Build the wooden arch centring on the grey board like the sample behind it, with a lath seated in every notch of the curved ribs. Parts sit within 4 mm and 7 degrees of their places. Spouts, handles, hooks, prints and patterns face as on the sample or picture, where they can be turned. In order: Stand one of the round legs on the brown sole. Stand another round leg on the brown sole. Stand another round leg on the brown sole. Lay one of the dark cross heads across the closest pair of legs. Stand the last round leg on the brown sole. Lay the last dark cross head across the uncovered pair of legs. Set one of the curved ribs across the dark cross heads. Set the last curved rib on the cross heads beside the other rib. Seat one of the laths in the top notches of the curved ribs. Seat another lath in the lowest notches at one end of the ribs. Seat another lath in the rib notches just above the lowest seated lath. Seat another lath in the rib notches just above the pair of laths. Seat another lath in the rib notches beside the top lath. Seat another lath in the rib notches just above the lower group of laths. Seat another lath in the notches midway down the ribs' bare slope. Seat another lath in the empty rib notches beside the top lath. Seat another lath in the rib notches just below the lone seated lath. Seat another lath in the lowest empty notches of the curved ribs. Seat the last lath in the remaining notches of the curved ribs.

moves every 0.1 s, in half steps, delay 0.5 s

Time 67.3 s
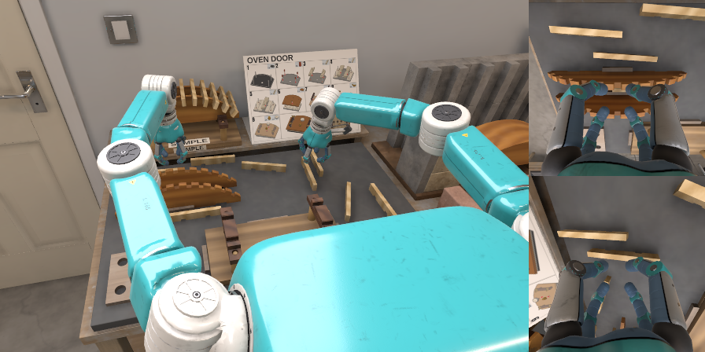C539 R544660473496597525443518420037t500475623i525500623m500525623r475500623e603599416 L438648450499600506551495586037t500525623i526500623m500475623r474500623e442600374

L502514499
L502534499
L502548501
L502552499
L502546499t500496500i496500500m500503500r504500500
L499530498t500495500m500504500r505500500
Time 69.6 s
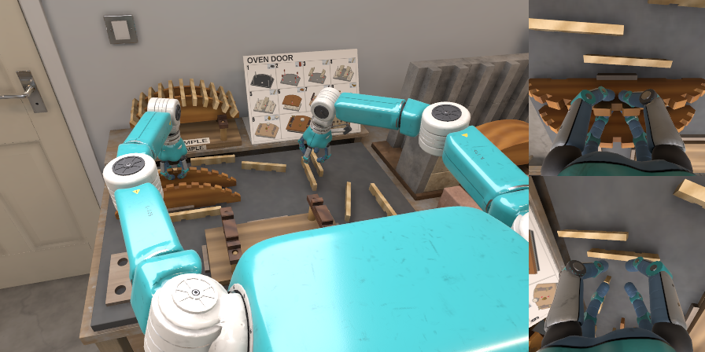C539 R544660473496597525443518420037t500475623i525500623m500525623r475500623e603599416 L439663450499600506551496586014t500512622i513500622m500485622r485500622e443608374

L512424490
L529412479500500500500
L553414468
L571428457498500501500
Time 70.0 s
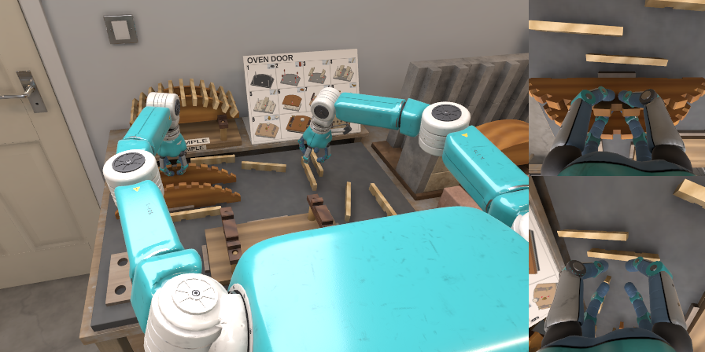C539 R544660473496597525443518420037t500475623i525500623m500525623r475500623e603599416 L439659450499600506552496586014t500512622i513500622m500485622r486500622e443606375

L581442450
L587454446498500499500
L590462445
L592472445498500499500t500473480m500538465
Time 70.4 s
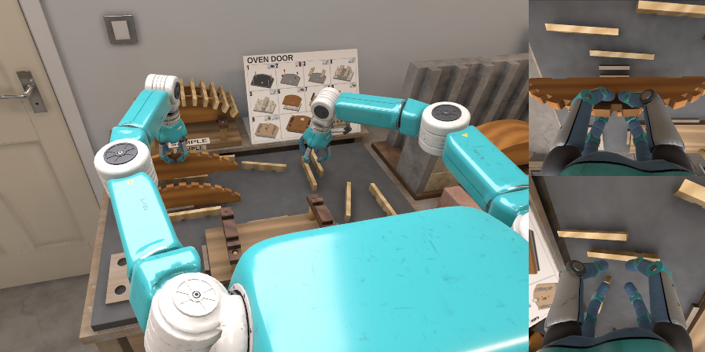C539 R544660473496597525443518420037t500475623i525500623m500525623r475500623e603599416 L442645448499600506552495586014t500512621i513500622m500485622r486500622e441599373

L594476444498500499500
L596482442498500499500
L596486442498500499500
L596492442496500499500
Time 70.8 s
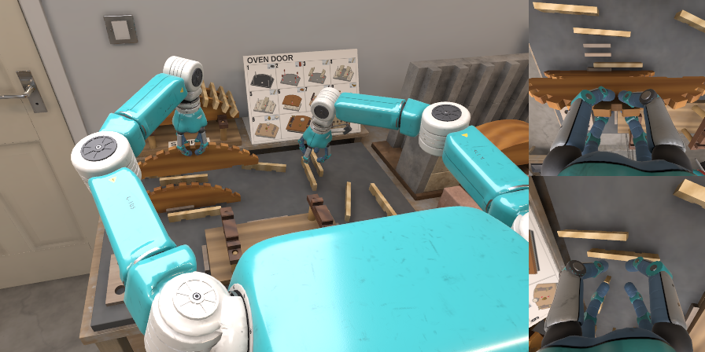C539 R544660473496597525443518420037t500475623i525500623m500525623r475500623e603599416 L459632439499600505552496586013t500512621i513500622m500485622r486500622e436593369

L594496444
L594500444
L590502445498502499500
L573508456
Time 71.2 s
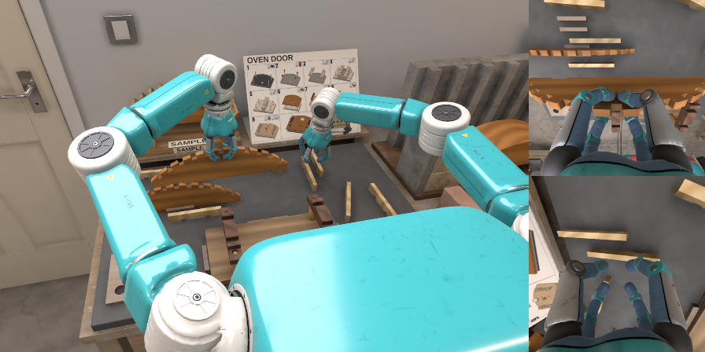C539 R544660473496597525443518420037t500475623i525500623m500525623r475500623e603599416 L479628427499600504552497586013t500512622i513500622m500485622r486500622e436591369

L553512468
L528514482
L509510493
L501504498
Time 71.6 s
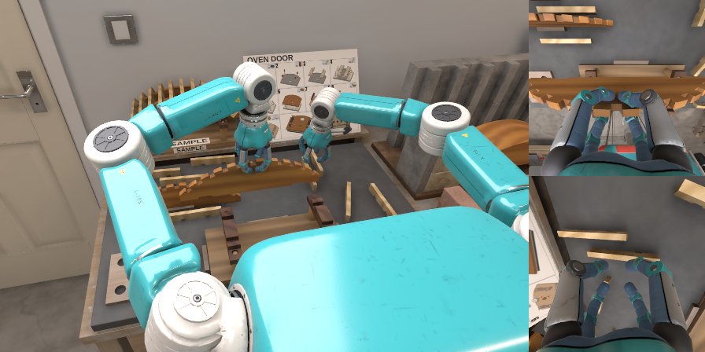C539 R544660473496597525443518420037t500475623i525500623m500525623r475500623e603599416 L500628415500600502552498586013t500512622i513500622m500485622r486500622e442590373

hold
Lt500474481m499538464
L499496498
hold
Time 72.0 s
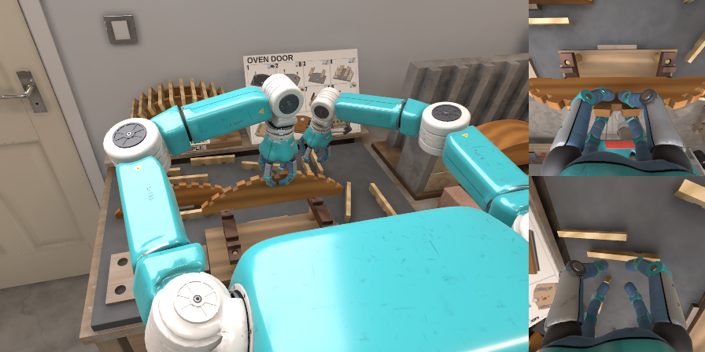C539 R544660473496597525443518420037t500475623i525500623m500525623r475500623e603599416 L512631408500600501552499585013t500512622i513500622m500485622r486500622e448590376

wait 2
L500502500
L500508500498500499500
L500518500
L500522500498500501500
L501520498498500501500
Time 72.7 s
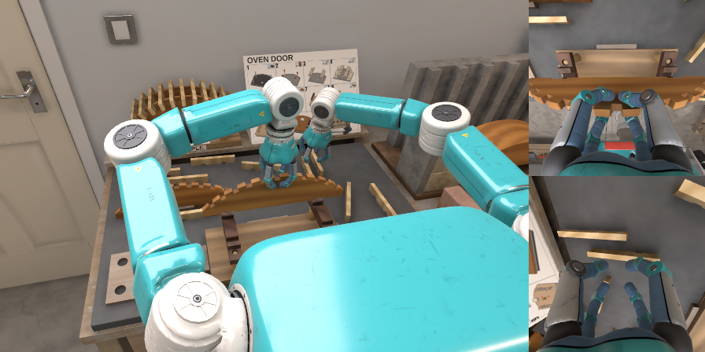C539 R544660473496597525443518420037t500475623i525500623m500525623r475500623e603599416 L512632408500600501552499585013t500512622i513500622m500485622r486500622e448591376

L501516498
L501516498m499538463
L499514498
L499512498
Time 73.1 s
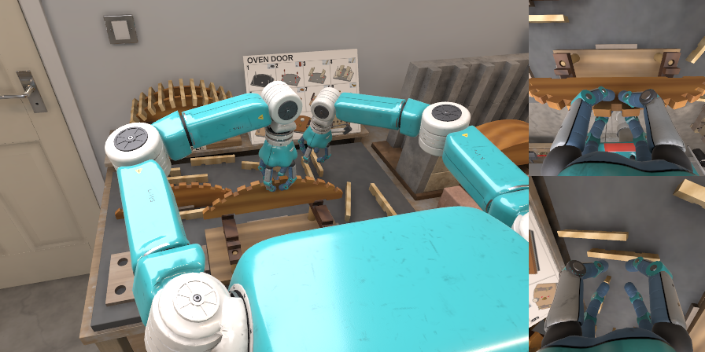C539 R544660473496597525443518420037t500475623i525500623m500525623r475500623e603599416 L511635408501600499552500585013t500512622i513500622m500485622r486500622e448593376

L499512498m499538463
L501510498m499538463
L501508498t500480487i469500476m499532475r532500476
L501504498t500493497i488500494m499513494r513500494
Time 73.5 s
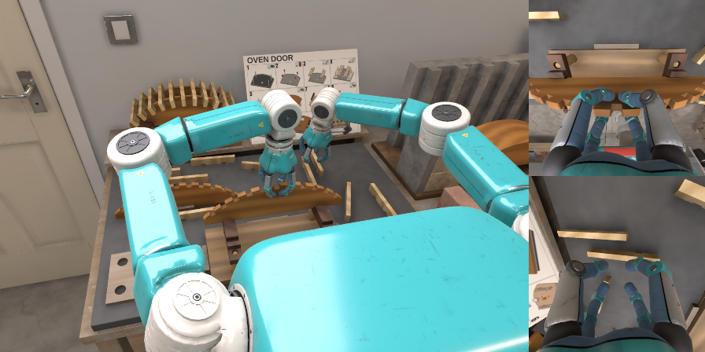C539 R544660473496597525443518420037t500475623i525500623m500525623r475500623e603599416 L512640408501600498552501585013t500512622i513500622m500485622r486500622e448595376

L501500498t500501500i501500500m500499500r499500500
Lt500502500i502500500m500498500r498500500
Lt500503500i503500500m500497500r497500500
Lt500503500i504500500m500496500r496500500
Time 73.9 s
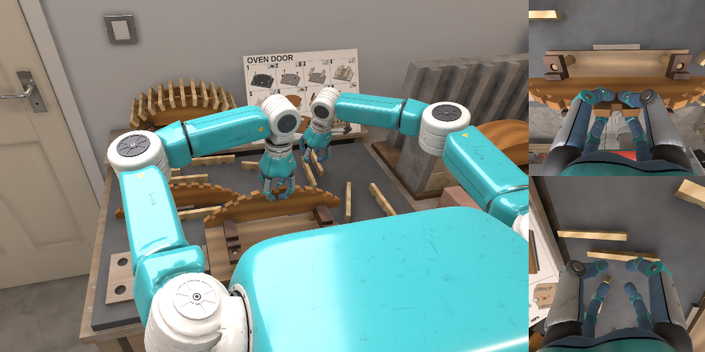C539 R544660473496597525443518420037t500475623i525500623m500525623r475500623e603599416 L512642408501600499552501585014t500512622i513500622m500485622r486500622e447597376

Lt500506500i507500500m500494500r494500500
Lt500507500
Lt500504500m500497500
L500496500t500502501i502500501
L500492500
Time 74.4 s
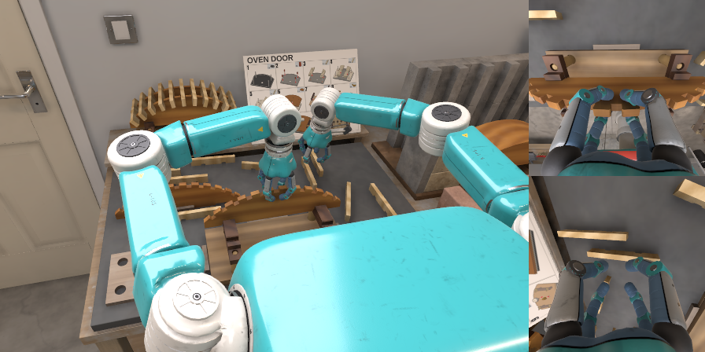C539 R544660473496597525443518420037t500475623i525500623m500525623r475500623e603599416 L512642408501600499552501585020t500516622i516500622m500483623r483500623e447597376

L499482498
L501464498
L499446498
L487436504
